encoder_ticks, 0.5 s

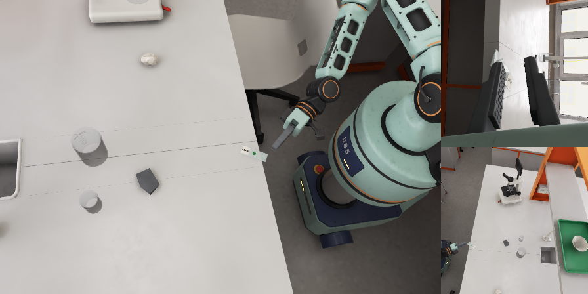R joints -91 -83 -122 145 -42 -20 24, 449 9 31, 75 61 -27, 20 18 96, 20. Torso joints 17. Camera 754 354 887, -17 -39 -90, -98 17 11
1009,1098,665,3699,1575,1816,2323,20,17

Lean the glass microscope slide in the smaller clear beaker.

874,1088,427,3675,1254,1412,2523,20,15
